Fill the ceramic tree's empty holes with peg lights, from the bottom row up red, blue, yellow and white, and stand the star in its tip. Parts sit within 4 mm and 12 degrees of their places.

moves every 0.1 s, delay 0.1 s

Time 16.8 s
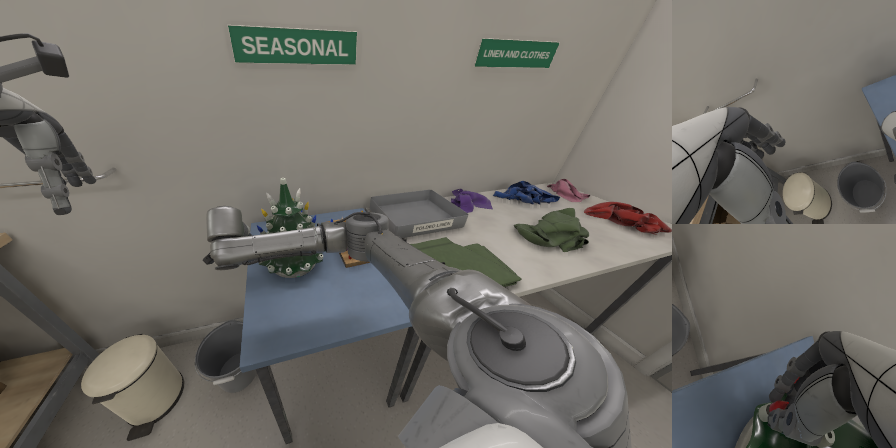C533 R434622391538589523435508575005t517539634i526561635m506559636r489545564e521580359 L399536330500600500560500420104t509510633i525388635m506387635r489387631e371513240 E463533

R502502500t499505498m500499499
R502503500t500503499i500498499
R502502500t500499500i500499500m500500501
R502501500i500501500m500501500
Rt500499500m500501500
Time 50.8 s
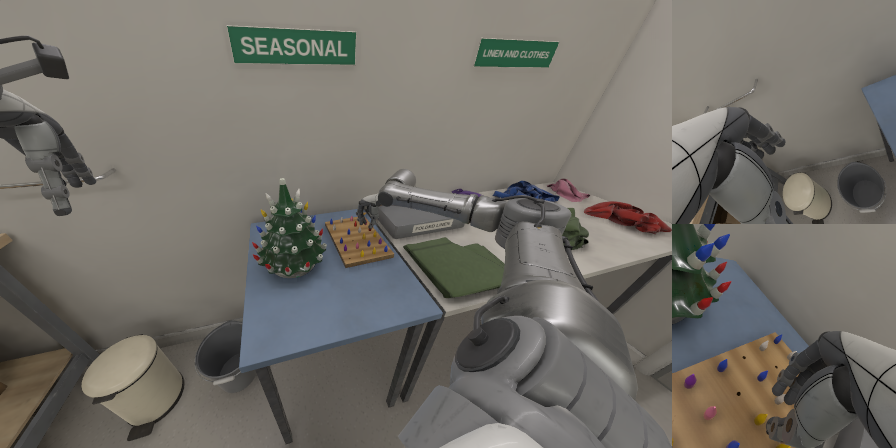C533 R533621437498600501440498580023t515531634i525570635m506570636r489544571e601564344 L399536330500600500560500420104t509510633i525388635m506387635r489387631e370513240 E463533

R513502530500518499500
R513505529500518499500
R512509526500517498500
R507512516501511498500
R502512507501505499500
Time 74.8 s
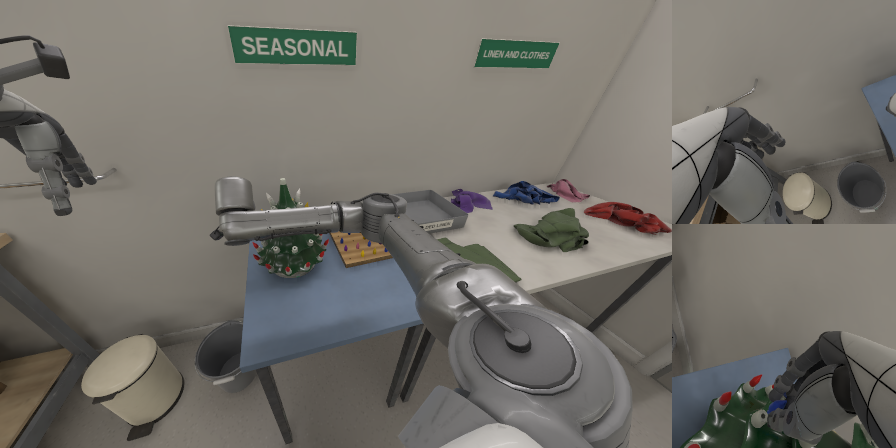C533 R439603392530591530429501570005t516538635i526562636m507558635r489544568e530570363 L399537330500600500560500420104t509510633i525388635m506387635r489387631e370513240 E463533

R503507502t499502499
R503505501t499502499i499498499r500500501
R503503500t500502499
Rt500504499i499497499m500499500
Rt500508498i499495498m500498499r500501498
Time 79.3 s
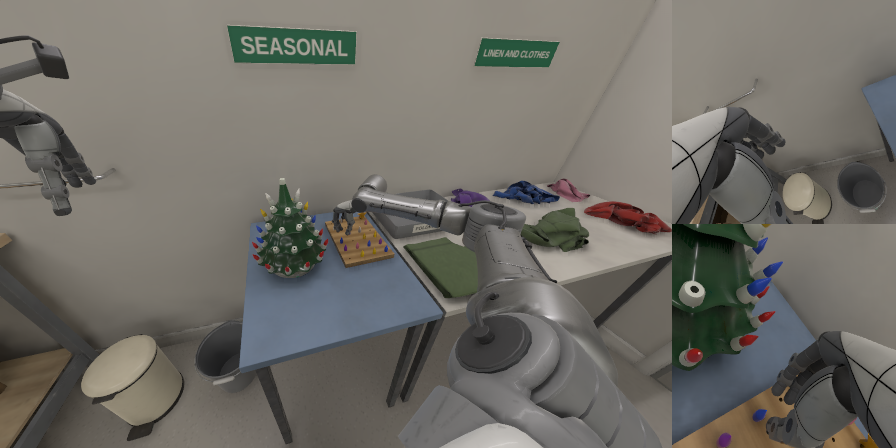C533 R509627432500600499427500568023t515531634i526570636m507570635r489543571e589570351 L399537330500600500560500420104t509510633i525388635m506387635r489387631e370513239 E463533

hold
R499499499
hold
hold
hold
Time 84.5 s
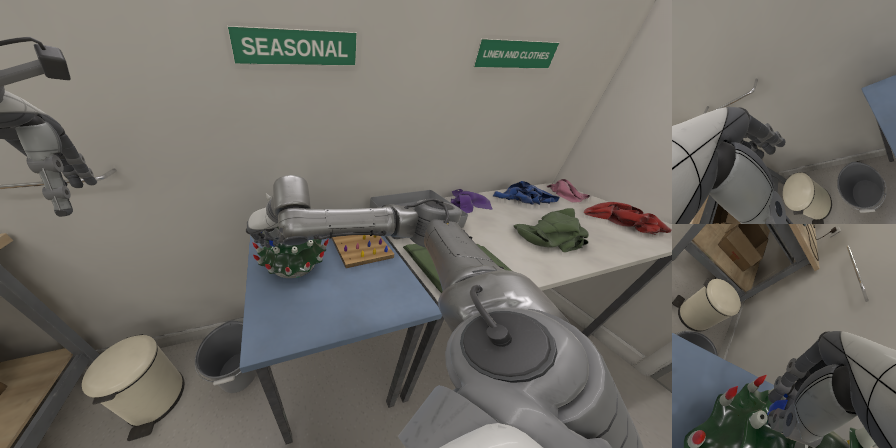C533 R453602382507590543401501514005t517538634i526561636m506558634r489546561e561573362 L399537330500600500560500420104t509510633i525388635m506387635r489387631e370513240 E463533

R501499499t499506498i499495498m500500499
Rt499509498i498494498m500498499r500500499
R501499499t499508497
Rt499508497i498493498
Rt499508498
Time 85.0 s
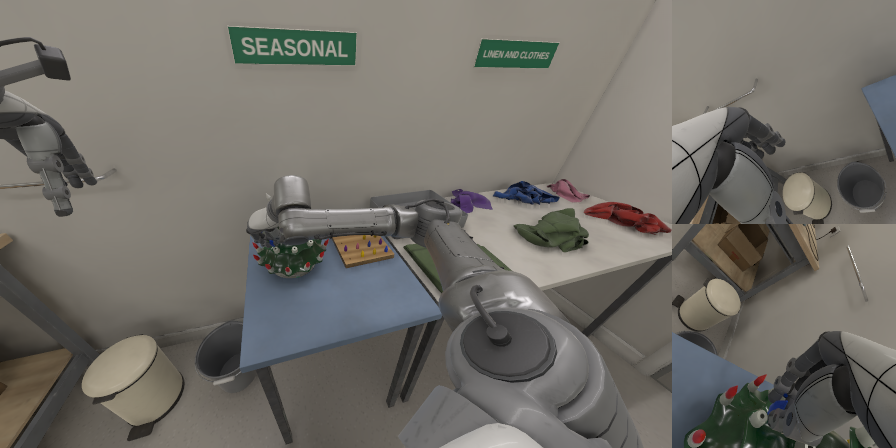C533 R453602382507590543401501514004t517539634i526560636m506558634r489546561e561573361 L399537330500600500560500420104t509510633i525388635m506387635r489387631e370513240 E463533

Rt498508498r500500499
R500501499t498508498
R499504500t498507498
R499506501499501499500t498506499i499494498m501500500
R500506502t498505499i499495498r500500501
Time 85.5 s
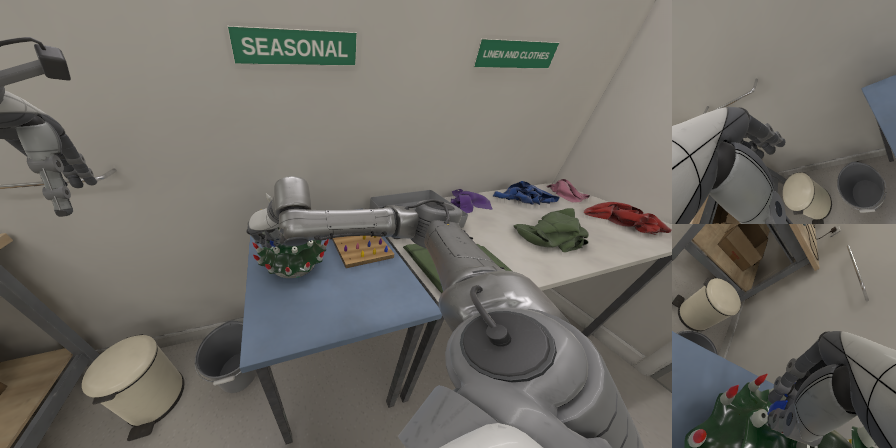C533 R453603383507590543401501514004t517538634i526560636m506558634r489546560e561574361 L399537330500600500560500420104t509510633i525388635m506387635r489387631e370513240 E463533

R501506502t499504499m500501500r500499502
R501506502t499503499i499496499r500499503
R501504501t499504499r500499503
Rt499503499i499497499r500499503
Rt500502499r500499503
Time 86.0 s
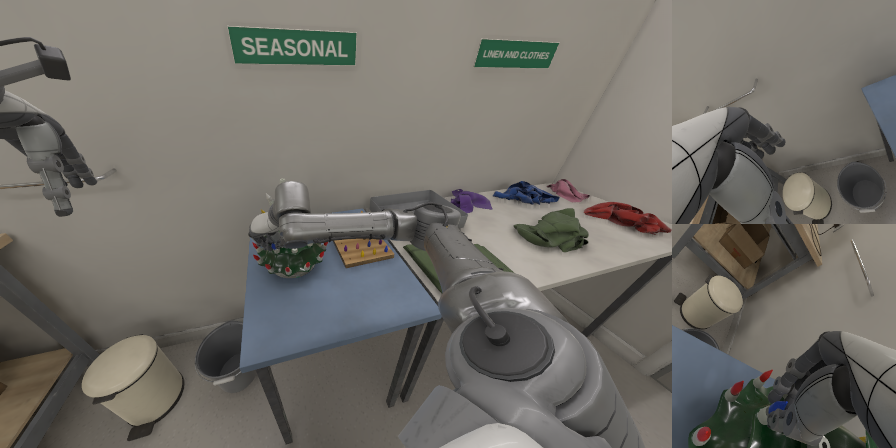C533 R453607384508591542401502515006t516538635i526560636m507559634r489545563e561575361 L399537330500600500560500420104t509510633i525388635m506387635r489387631e370513240 E463533

Rt500502499i499498499m500501500r500499503
Rt500502499
R501500499t500506498i499497499m500499500
R501502501t500510497i499495498m500497499r500501498
R501503501t500505499i499497499m500498499r500500499
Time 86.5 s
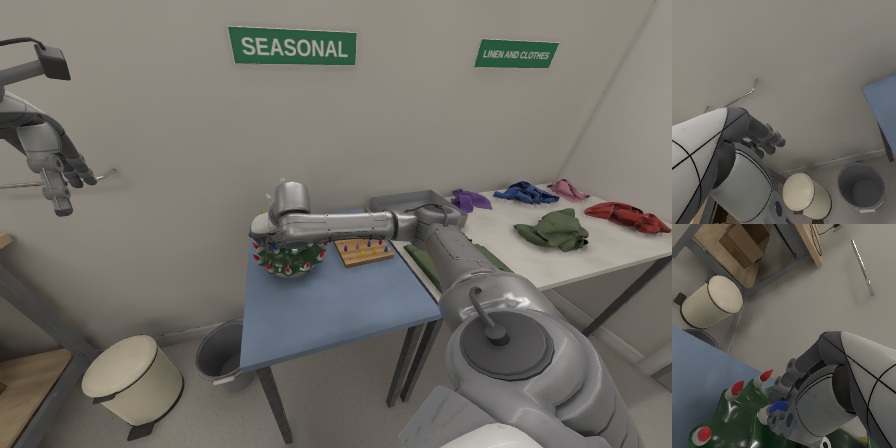C533 R453607384508591542401502515006t516537634i526560636m507560634r489544567e561575361 L399537330500600500560500420104t509510633i525388635m506387635r489387631e370513240 E463533

R500502500t500499500i500499500m500501500r500500501
Rt500498500i500501500r500499501
Rt500498500m500502500
Rt500498500i500501500m500502500
Rt500498500i500502500m500503500
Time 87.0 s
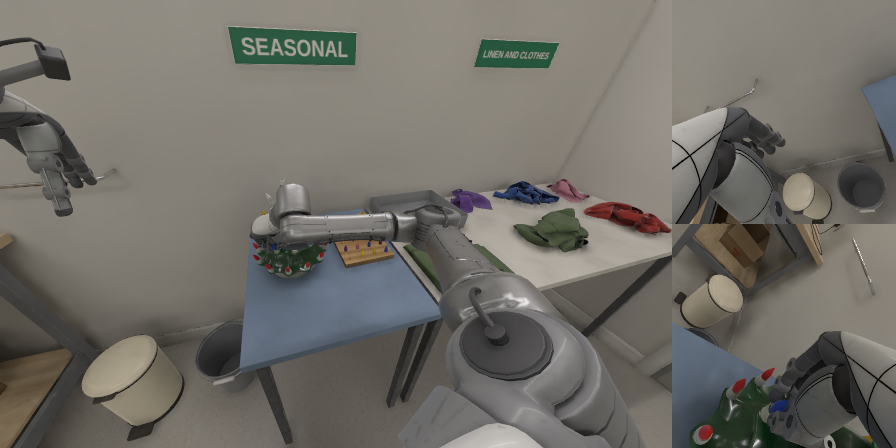C533 R453608385508591542401502515009t516536634i526561636m507560634r489544566e561576361 L399537330500600500560500420104t509510633i525388635m506387635r489387631e370513240 E463533

R500496498t499495500i500505500m500506500
R499490495t499494500i500509500m500508501r500500503
R500481490t499496500r500500504
R502472483499499500500t500499500i499504500e498482504
R514477479496498500500r500500502
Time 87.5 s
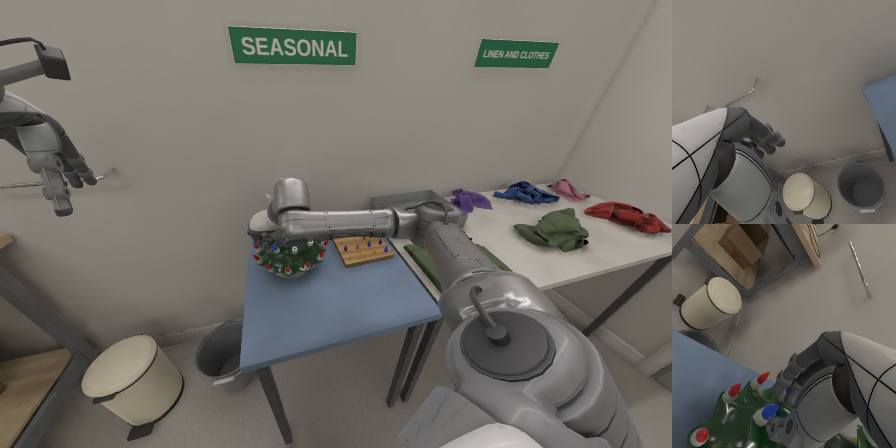C533 R453603382508591542401502515023t515530634i526570636m507569635r489544570e561574361 L399537330500600500560500420104t509510633i525388635m506387635r489387631e370513240 E463533

R531491478492497500500m500501500
R545503482490495500500r500500501
R551509488489494500500
R552512497489494499500
R550513507489494499500
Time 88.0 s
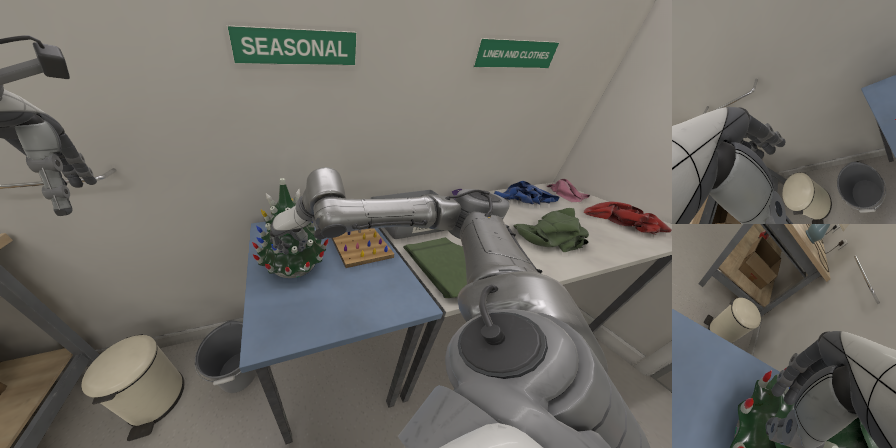C533 R473601373504596528400503506023t515531634i525570636m507570635r489544571e580564357 L399536330500600500560500420104t509510633i525388635m506387635r489387631e370513240 E463533

R549513516489494500500
R547512521491495500500
R546512525492495500500
R545512527493494500500
R544511527494494500500
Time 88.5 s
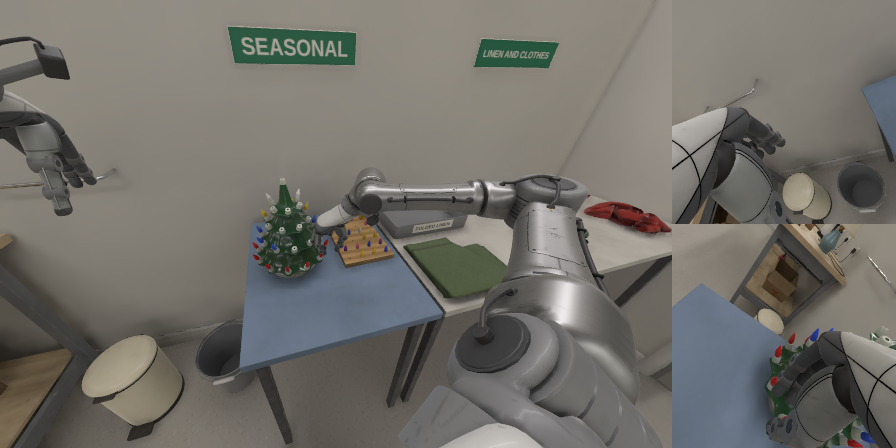C533 R499609383502599511400502494023t515531634i525570636m507570635r489544571e601551345 L399537330500600500560500420104t509510633i525388635m506387635r489387631e370513240 E463533

R543510527495494500500
R542511528496494500500
R542511529497495500500
R542511529497495499500
R541510529498494499500
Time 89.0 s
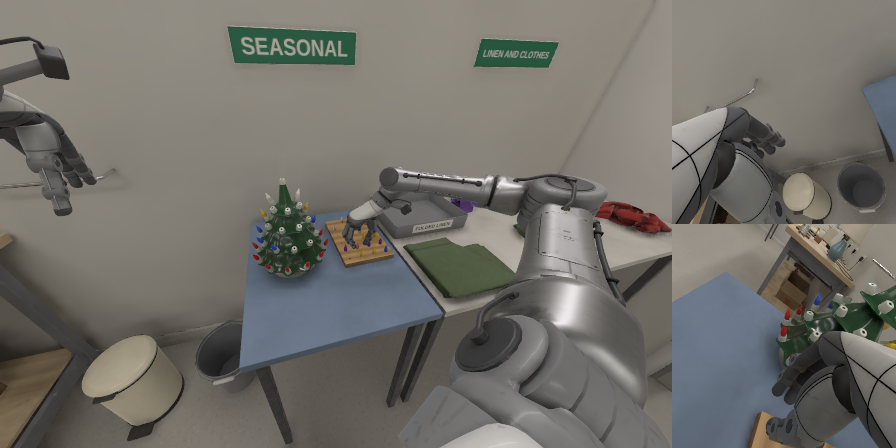C533 R523615399499600503401500483023t515531634i525570636m507570635r489544571e606550341 L399537330500600500560500420104t509510633i525388635m506387635r489387631e370513240 E463533

R540510530499494499500
R540510530499495499500e485516512 Le501501502
R538512529499495499500
R533514526500496498500
R524516518500497498500
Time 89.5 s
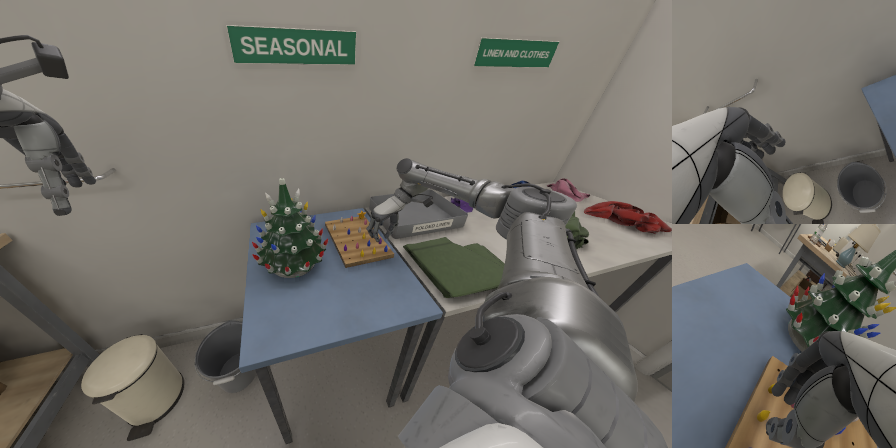C533 R545622416498600500404498474023t515531634i525570636m507570635r489544571e601558345 L399536330500600500560500420104t509510633i525388635m506387635r489387631e370513240 E463533

R513515509
R505510502
R501503499501499499500
hold
hold
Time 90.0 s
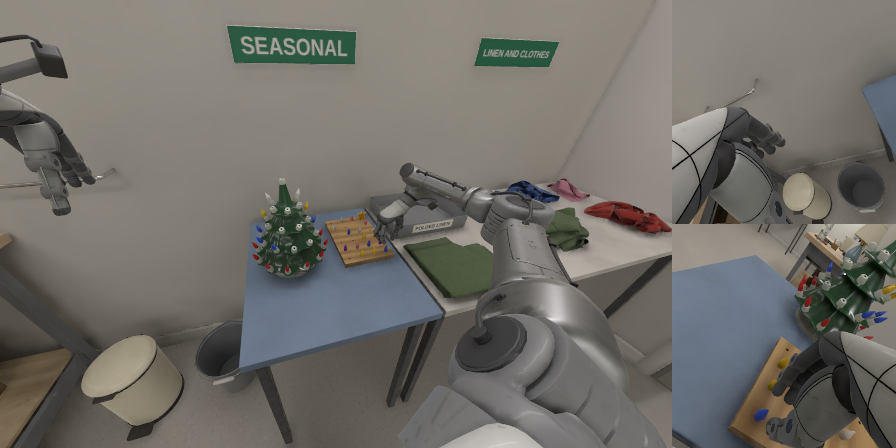C533 R551628420499600500404499471023t515531634i525570636m507570635r489544571e596564348 L399536330500600500560500420104t509510633i525388635m506387635r489387631e370513239 E463533

hold
hold
hold
R499498498
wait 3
R500504498
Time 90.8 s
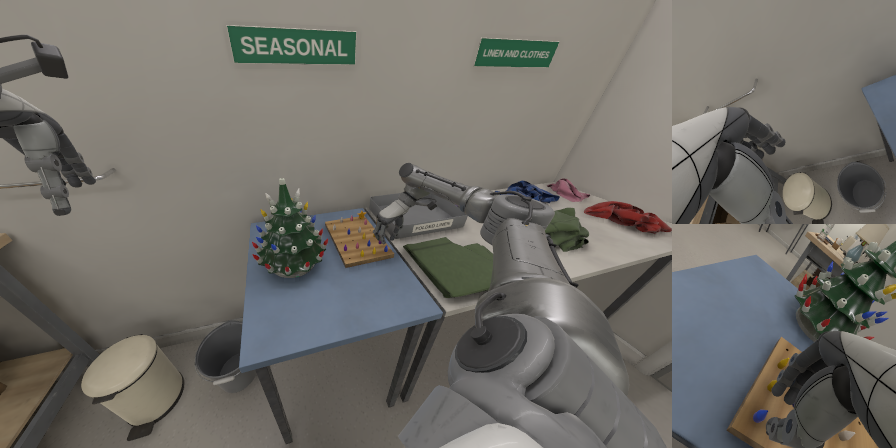C533 R550627420500600500404500471023t515531634i525570636m507570635r489544571e596564348 L399536330500600500560500420104t509510633i525388635m506387635r489387631e370513239 E463533

R500510498t500501500i500497500m500498500
R500516498t501505500i500494499m500495500
R501518499i500494499
R500516499i500494500m500495500
R499512498t501504500m500495500
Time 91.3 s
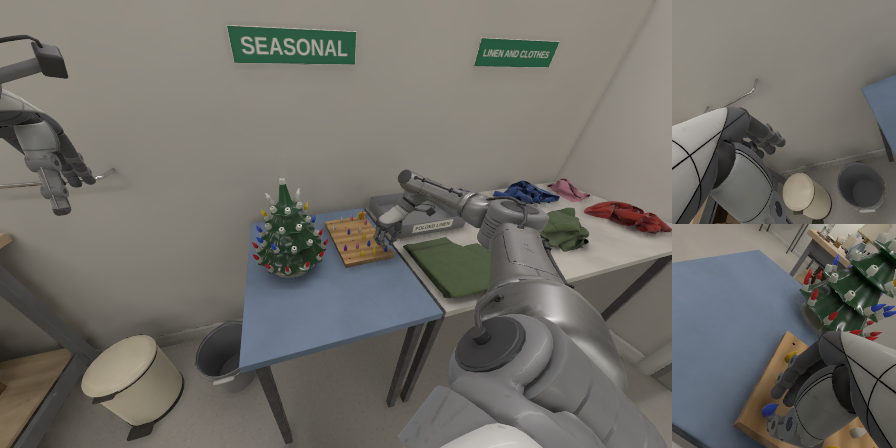C533 R551634420500600500404500471015t516534634i525565635m507566635r489544571e595568348 L399536330500600500560500420104t509510633i525388635m506387635r489387631e370513239 E463533

R500505498i500497500
Rt501504500i500499500m500497500
Rt500501499i500497499m500499499
Rt500505498i499495498m500498498r500500498
Rt500506498i499494498m500498499r500500497
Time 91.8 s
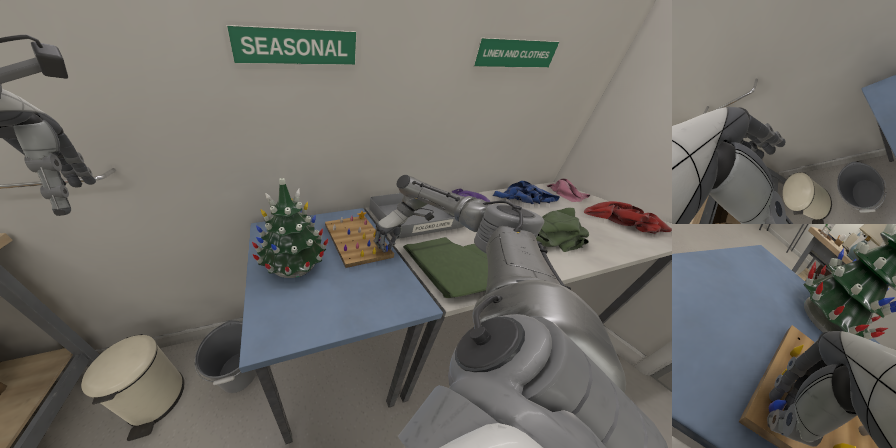C533 R550638420500600500404500471008t516538634i526563636m507561635r489544571e594569348 L399536330500600500560500420104t509510633i525388635m506387635r489387631e370513240 E463533

Rt500507498m500498499r500500497
R500493498t500506499r500500497
R500485498t500506498i499494498r500500497
R499473498t500506498m500499500r500500497
R495464495t500507498i499493498r500500497e503481501
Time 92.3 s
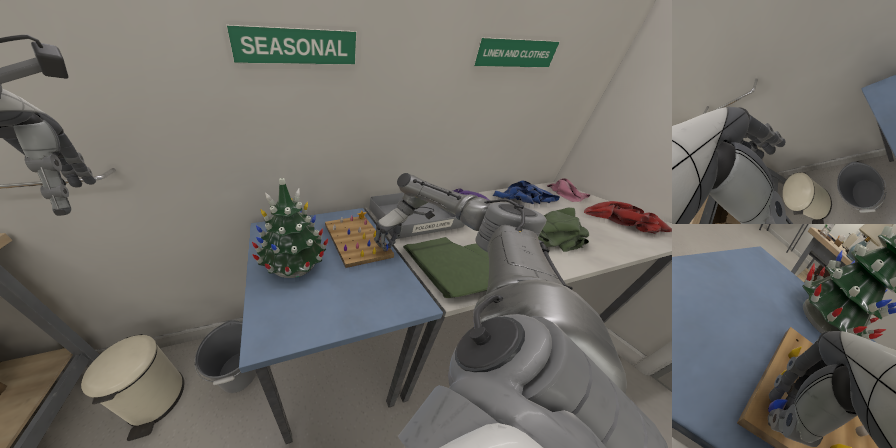C533 R550635420500600500404500471005t517539634i526562636m507559633r489544567e595568348 L399536330500600500560500420104t509510633i525388635m506387635r489387631e370513239 E463533

R485463487t500506498i498493498r500501497
R476467479501498500500t500507498m500498500r500501497
R469476473502497501500t500508498i498493498r500501497
R464484469502497502500t501510497i498491497m500498499r500501498
R462486469502497502500t501512496m500497498
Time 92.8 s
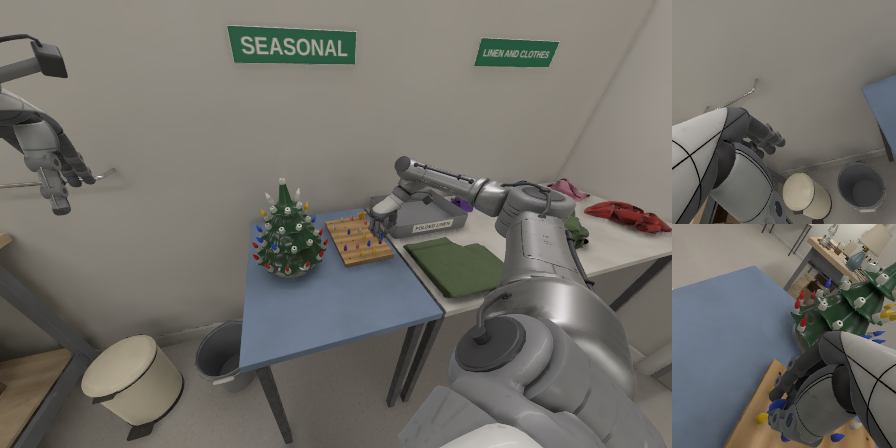C533 R541618412500600502405501469004t517539634i526562636m507557634r489545562e601557345 L399536330500600500560500420104t509510633i525388635m506387635r489387631e370513240 E463533

R461486469503497503500t501513496i498490496r500502499
R460487470504497503500t501514495i498489496e502490497
R460486471505497503500t501514495i498488496m500497499e500491499
R459485472506497504500t501514495e498497501
R459486473506497504500t501514495
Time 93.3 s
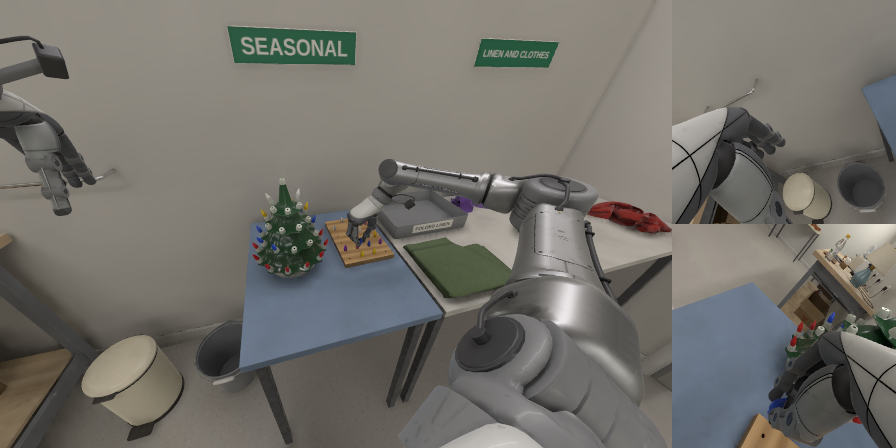C533 R519611397496599509407500463002t517541633i527562636m507556633r489547560e604551342 L399536330500600500560500420104t509510633i525388635m506387635r489387631e370513240 E463533

R459485474507497504500t501513496
R458484475508497505500t500511497i497489496m499500500
R457485477509497505500t500509497i497490496
R456485479509496505500t500507498i497491497m500502501
R455485485509496505500t500505498i497492497
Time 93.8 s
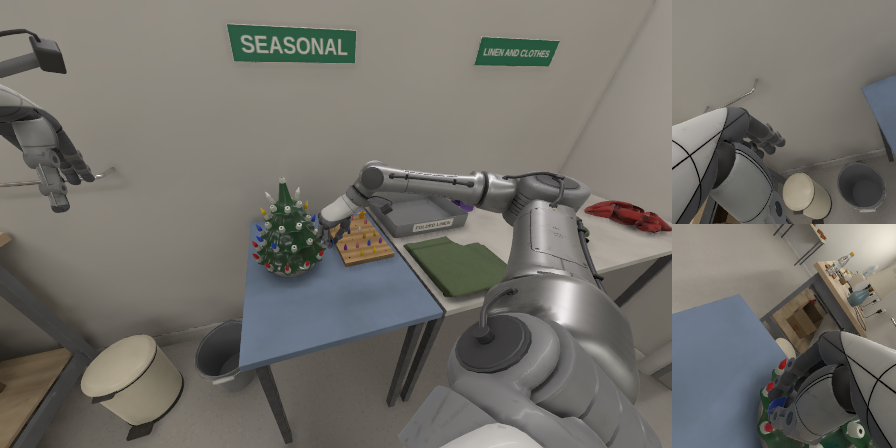C533 R496603384489597523409499458002t517541634i527562636m506555633r489547560e600551345 L399535330500600500560500420104t509510633i525388635m506387635r489387631e370512240 E463533

R454488492509497504500t500505498m501503501
R459494498508498504500t500504499
R466500502507498503500t500506499i498491497m500501501r500499501
R479505504505499502500t501511497i498489496m500498499
R491508503t501513496m500497499
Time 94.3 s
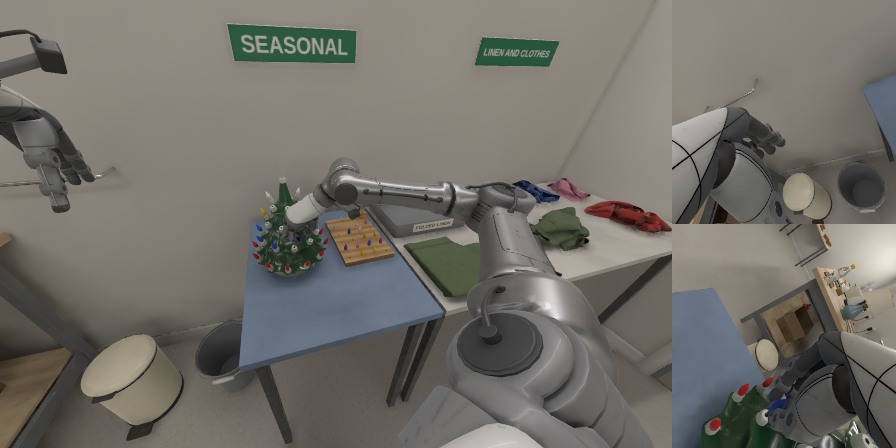C533 R473598382481591537412501453005t517539634i526561636m507558634r489547560e587560354 L399535330500600500560500420104t509510633i525388635m506387635r489387631e370512240 E463533

R498505501t501512496r500500499
R500501500t500507498i498492498m500500501
Rt500504499i498493498m500502501r499500500
Rt500503499i498494498r500500502
Rt500503499r500499503
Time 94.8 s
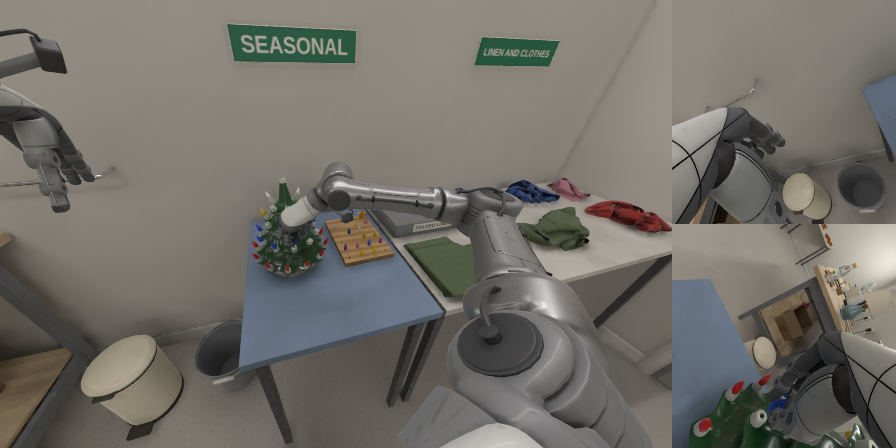C533 R470601383480590538412501453004t517539634i527561636m507557634r489546560e585562355 L399535330500600500560500420104t509510633i525388635m506387635r489387631e370512240 E463533

R499502500t500503499i498495498r500499504
R498504501500501499500t501503499
R498506501500501498500i499496499r500499503
R498507501t501506499m500499500
R498506501t501507498i499495498r501500500
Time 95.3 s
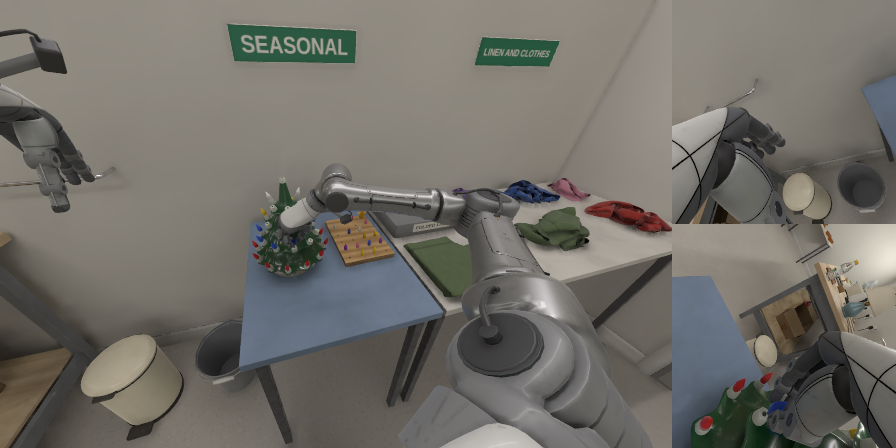C533 R470603384482591538411502454006t516537634i526560636m507558634r489545565e584564355 L399535330500600500560500420104t509510633i525388635m506387635r489387631e370512240 E463533

R499504501t501507498r500501499
Rt501505499i499495498
Rt501504499
hold
Rr500499500
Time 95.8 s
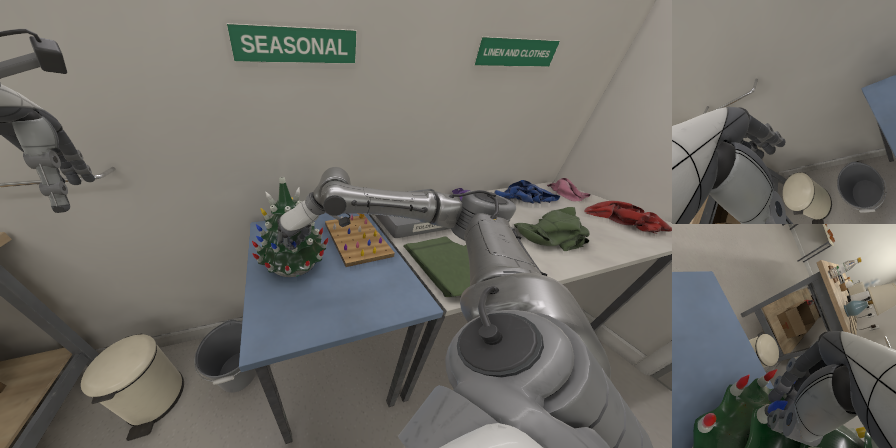C533 R469605385482591538411502454005t516538634i526561636m507558635r489545565e583565355 L399535330500600500560500420104t509510633i525388635m506387635r489387631e370512240 E463533

R500500499
R500502500t501504499r500499501
R499503500t501503499i499497499m500501500
R499502500t500501500i500499500m500501500r500501500
R499501500t500499500i500501500r500501499
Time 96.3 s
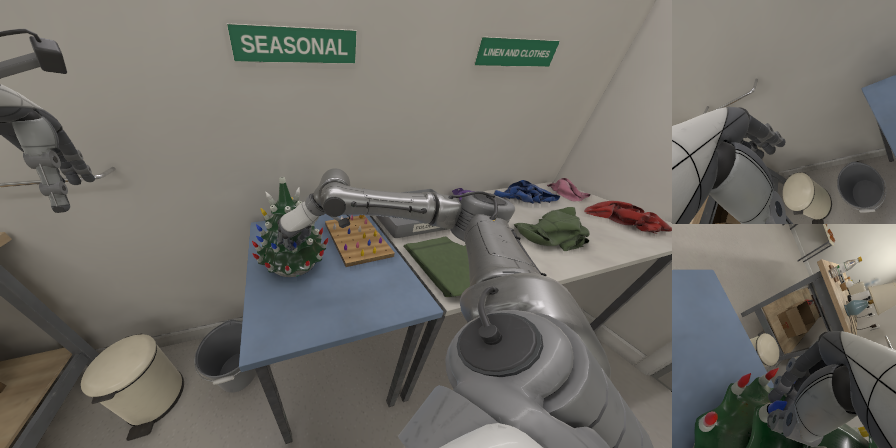C533 R469606385482591538411502454006t516538634i526561636m507558635r489544566e583566355 L399535330500600500560500420104t509510633i525388635m506387635r489387631e370512240 E463533

R500501499
R500500499t500499500i500501500m500501500
Rt500499500i500501500
R500498498t499497500i500503500m500503500
R501493496t499494500i499508499m500509500r500499502
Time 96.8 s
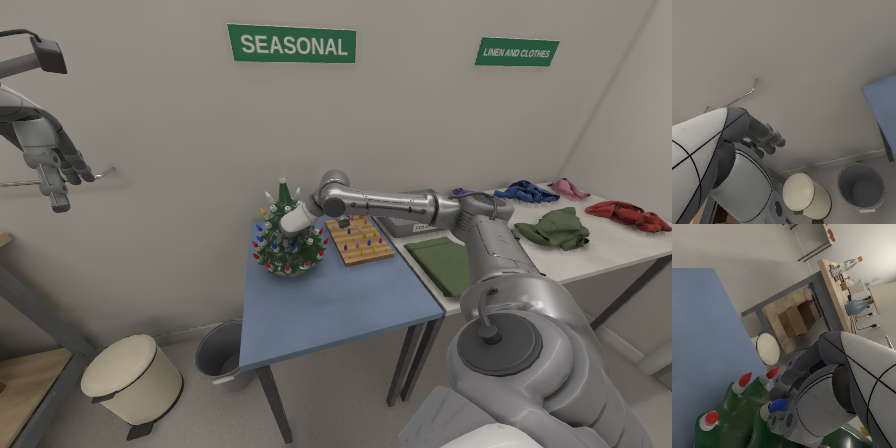C533 R469607386482591538411502454009t516536634i527563636m507560635r489545565e583566355 L399535330500600500560500420104t509510633i525388635m506387635r489387631e370512240 E463533

R502486493t499494500m500510501r500499504
R505477488499501500500t500497500r500499505
R511472485498503500500r500499504
R520481488496508502500m500501500
R529495493493513503500
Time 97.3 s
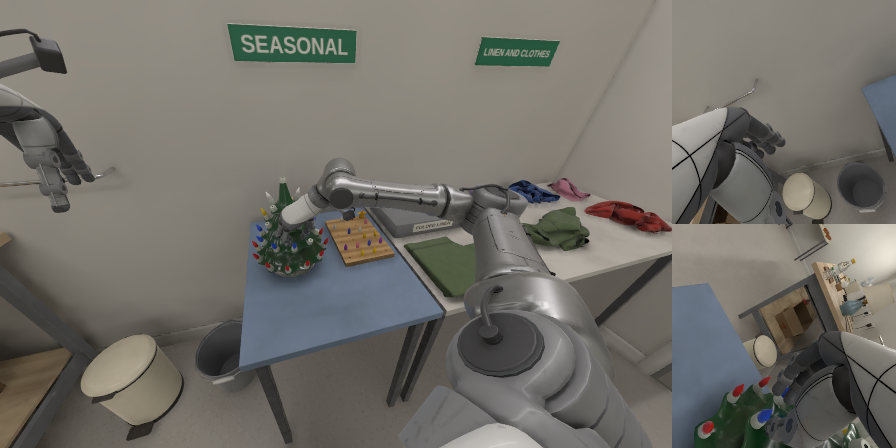C533 R473597381483591537410501457023t515531634i526571635m507570636r489544570e586561354 L399535330500600500560500420104t509510633i525388635m506387635r489387631e371512240 E463533

R532505498492515503500r500500501
R530508501492516503500
R527508505492516502500
R525508507493516502500
R522507510493516502500
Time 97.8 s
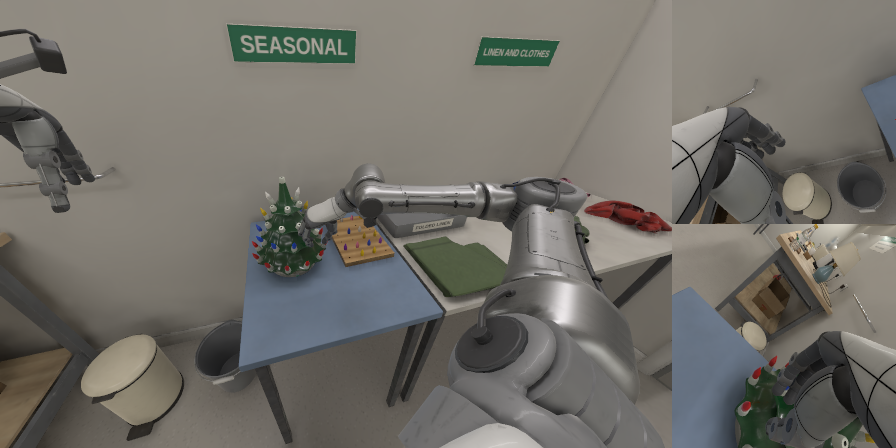C533 R489600382487595528401491486024t515531634i526571635m507570635r489543571e601553345 L399535330500600500560500420104t509510633i525388635m506387635r489387631e370512240 E463533

R520507513493516502500
R519508515494517501500
R519508516494517501500
R519508517494517501500
R518508517495517501500
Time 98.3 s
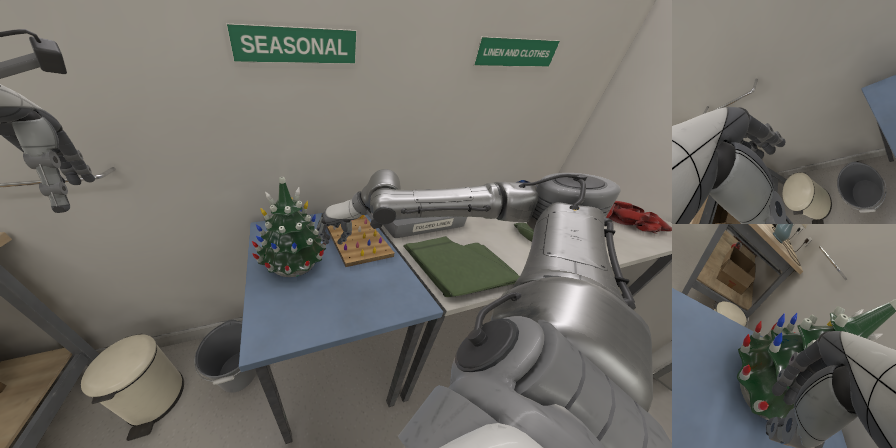C533 R500605390491598518403488520024t515531634i526571635m507570635r489543571e608549339 L399535330500600500560500420104t509510633i525388635m506387635r489387631e370512240 E463533

R519508517496517500500
R519508518495517500500
R519507519495517500500
R519508519496517500500
R519508519497518500500
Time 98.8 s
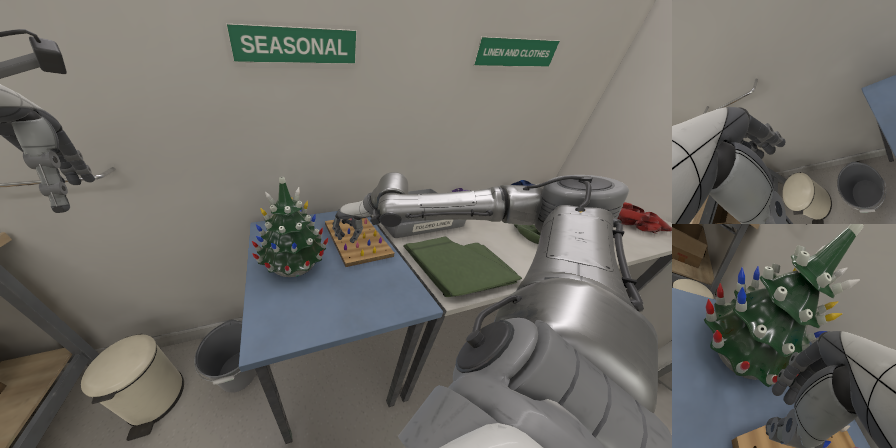C533 R511610400495599510415491551024t515531634i526571635m507570635r489543571e610549337 L399535330500600500560500420104t509510633i525388635m506387635r489387631e370512240 E463533

R519508520497518500500
R520507521497517499500
R520507521497517499500
R519508521497518499500
R519508522498518499500
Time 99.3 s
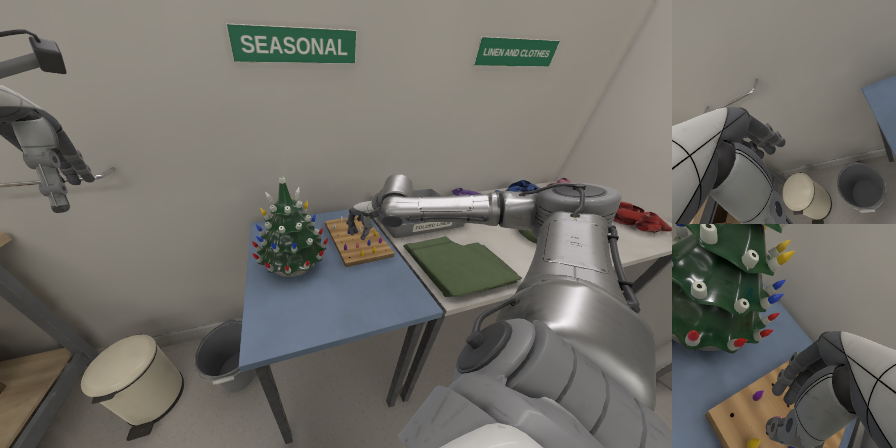C533 R522615412498600504437496577024t515531634i526571635m507570635r489543571e610552337 L399535330500600500560500420104t509510633i525388635m506387635r489387631e370512240 E463533

R520508522499518499500
R520508522499517499500e494511505
R519511521499516499500
R516514519499515499500
R511515512500510499500
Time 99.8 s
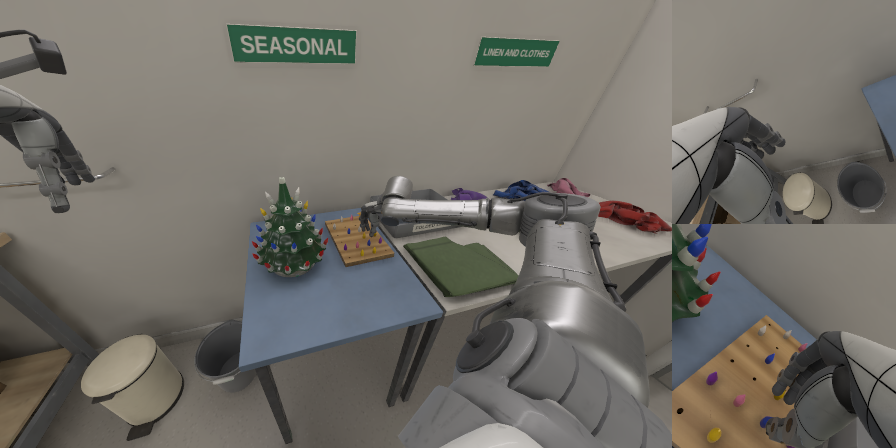C533 R533622425499600500465500594024t515531634i526571635m507570635r489543571e608558339 L399535330500600500560500420104t509510633i525388635m506387635r489387631e370512240 E463533

R504513504500504499500
R501507500
R500501498501500500500
R500498498
hold
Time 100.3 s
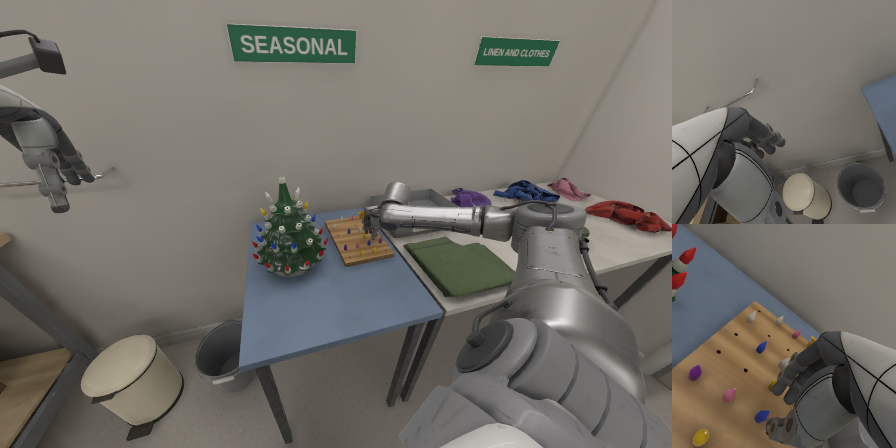C533 R535627427500600500471500596024t515531634i526571635m507570635r489543571e606563340 L399535330500600500560500420104t509510633i525388635m506387635r489387631e370512240 E463533

R500499499
R500504499
R500510498t500503500i500499500m500498500
R500515498t501506500i500496500m500495500
R500518499m500495500
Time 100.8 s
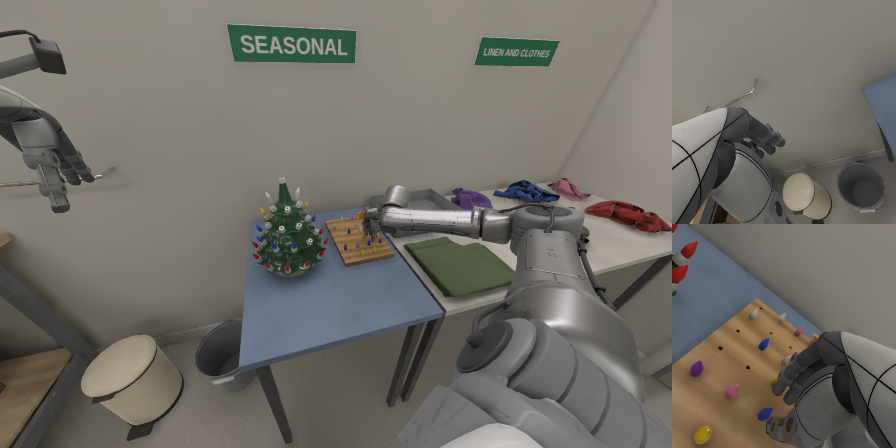C533 R535631427500600500471500596020t516533635i526569635m507568635r489543571e606566340 L399535330500600500560500420104t509510633i525388635m506387635r489387631e370512240 E463533

R499516499t501505500i500496500m500495500
R500512498t501505500i500496500m500495500
R500506498i500496500
Ri500495500
Rt500504499i500498500m500498499
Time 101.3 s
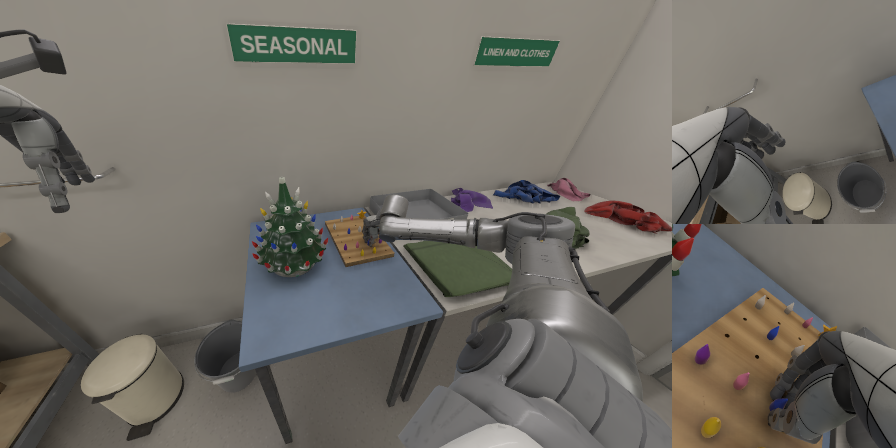C533 R535637427500600500471500596008t517539635i526564635m507561636r489543571e605570340 L399535330500600500560500420104t509510633i525388635m506387635r489387631e370512240 E463533

Rt501510496i499496498m500495497r500500497
Rt502516494i498494497m499494496
R500498499t501512496m499496498r500500497
R500493499t500509497r500500497
R500485498t500508497m500499500r500500497
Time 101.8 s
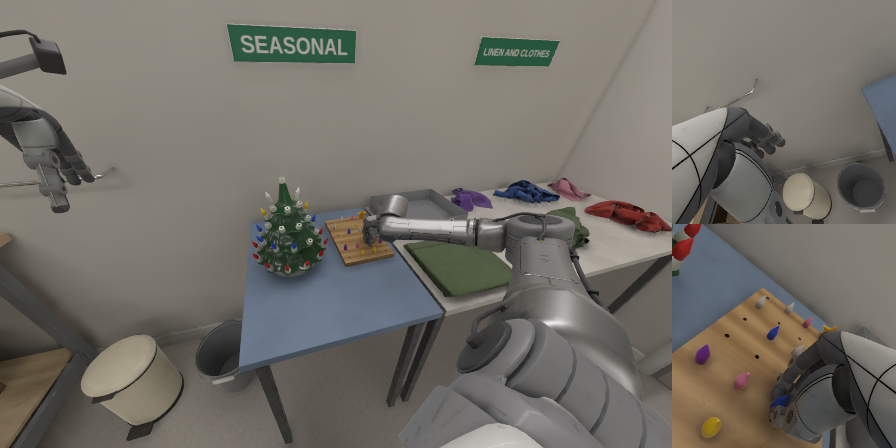C533 R535637427500600500471500596003t517542633i525565635m506558633r489543568e605570340 L399535330500600500560500420104t509510633i525388635m506387635r489387631e370512240 E463533

R499474498t500509497r500500497
R497464496500502501500t500509497r500501497
R490461488502506502500t500509497m500499500r500501497
R482465479503510503500t500509497i499492497r500501497
R477474474503513505500t500511497i499491497r500501497
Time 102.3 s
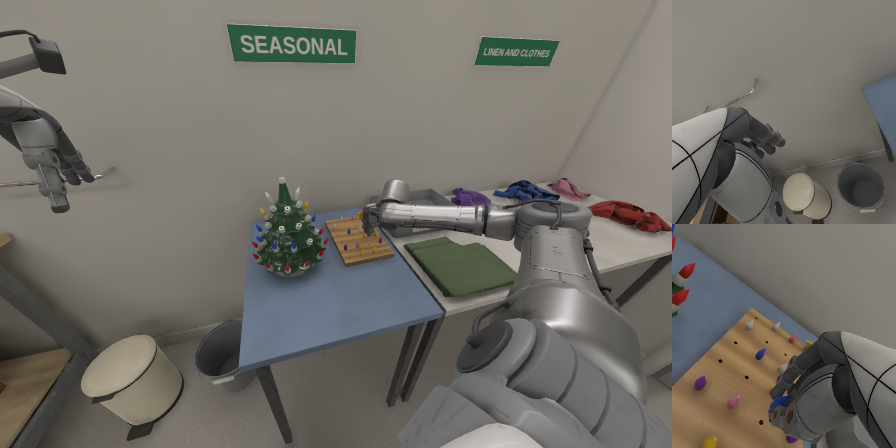C533 R532621424498600502477497597003t517542633i525565635m506558634r489544563e607562340 L399535330500600500560500420104t509510633i525388635m506387635r489387631e370512240 E463533

R474481472504515506500t500512496i498490497m500498499
R473485472504515507500t500514495m500497499r500501499
R473486473503515507500t500513495i498489496r500502499e489515508
R473485473503515507500t500513495e484516511
R473485474503515508500t499513495
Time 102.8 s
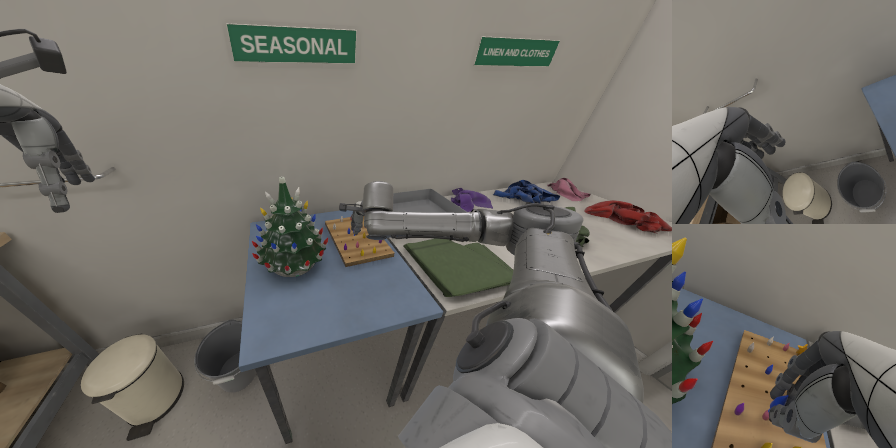C533 R517611410487599512506489599002t517543633i526564635m506557634r489546560e605565341 L399535330500600500560500420104t509510633i525388635m506387635r489387631e370512240 E463533

R473486476503515508500t499512496m500499500
R473487477503514508500t499512496
R472486478502514509500t499511496
R472486479502514509500t499511496i498491497
R471486480502514509500t499509497i498492498m501500500
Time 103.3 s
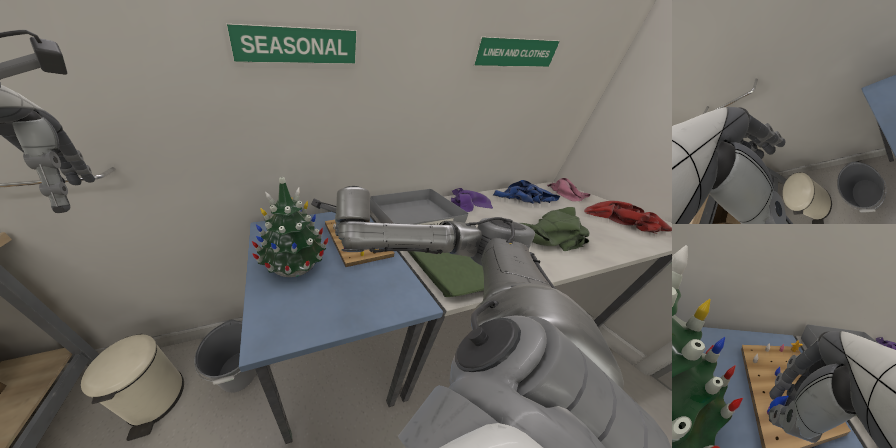C533 R502603398476594523536487592002t517543634i526564635m506557634r489547560e593577347 L399535330500600500560500420104t509510633i525388635m506387635r489387631e370512240 E463533

R469487482501514510500t498509497e457518516
R468493486501512509500t498508497m500501500e460505516
R470499490501510507500t498506498i498493498m500501501e466497514
R479504495500506505500t498504499i498494498m500502501e478495509
R489507499t498504499r500499501e491497504
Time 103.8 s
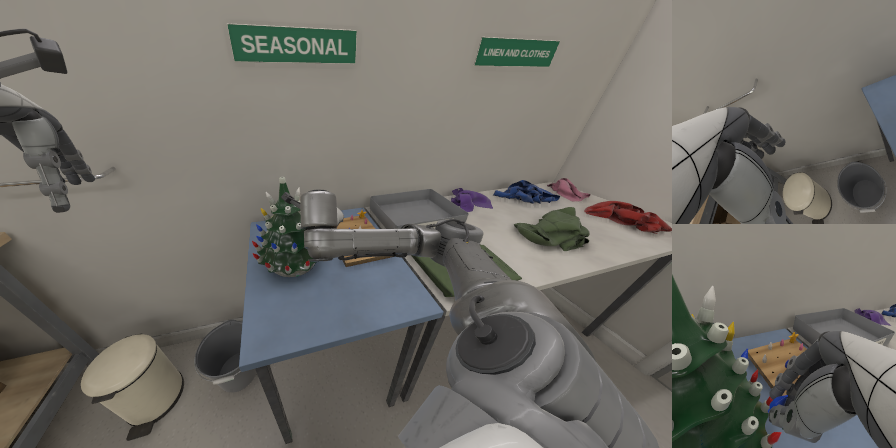C533 R486599392467589532558492581003t517542634i526565636m507558634r489547560e573583355 L399535330500600500560500420104t509510633i525388635m506387635r489387631e371512240 E463533

R496505500t498503499i499495498m500502501e496498502
R499501499500500500500t498502499i500496499m500503501r500499503
Rt498502499r500499503
Rt498502499i499495498r500499503
Rt498504499i498494498m500499500
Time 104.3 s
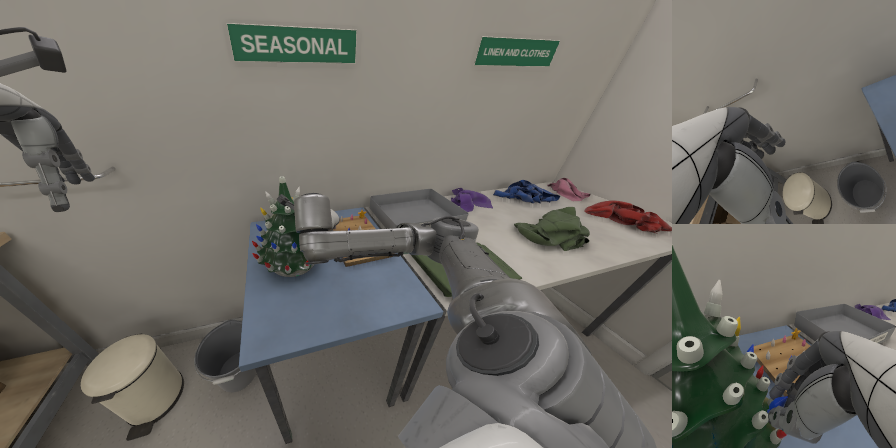C533 R484601392467589532558493581005t517541634i526564636m507560635r489545563e571582357 L399535330500600500560500420104t509510633i525388635m506387635r489387631e371512240 E463533

R499502499t498506498m500498499r500500499
R498505499t499510497i499494498m500497498
R497506500t499510497m500498499r500501498
R497506500t499509497r500501498
R498505500t499509497r500501498
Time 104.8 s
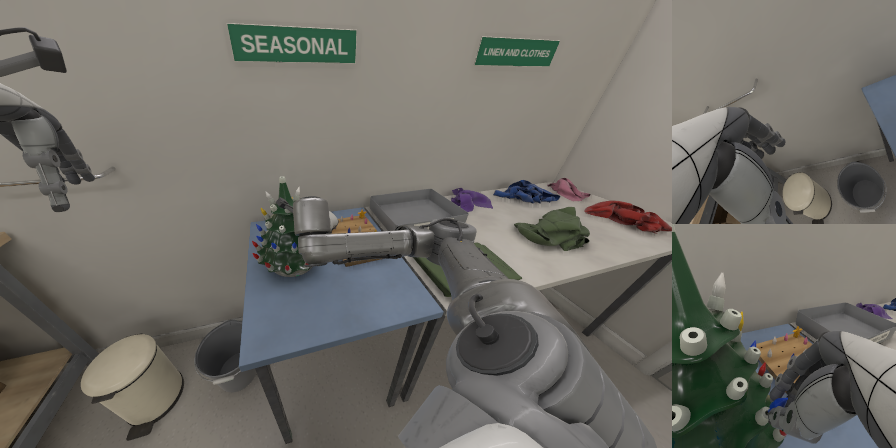C533 R483604392467589532558493581004t517541634i526563635m507559635r489546562e570583356 L399535330500600500560500420104t509510633i525388635m506387635r489387631e370512240 E463533

R498504500t498509497
Rt498508497
Rt498508498
Rt498508498
R500499499t498508497
